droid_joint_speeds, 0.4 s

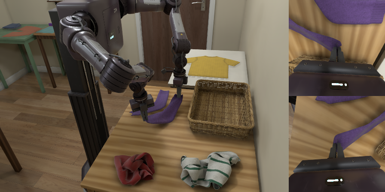R joints 74 36 -118 120 -58 -34 45, 289 -108 79, 7 5 -100, 84 54 9, 3. L joints 85 34 -122 100 -52 -8 -28, 418 135 80, 1 -8 -100, 2 100 -8, 3. Torso joints 816. Base. Camera 621 -984 820, -29 79 -54, 95 30 -8

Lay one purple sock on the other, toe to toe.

[0.04, -0.63, 0.21, 0.09, -0.52, 0.08, 0.81, 0.95, 0.24, 0.69, -0.08, 0.59, -0.10, -0.10, -0.08, 0.96, 0.000, 0.000, 0.000, 0.000]
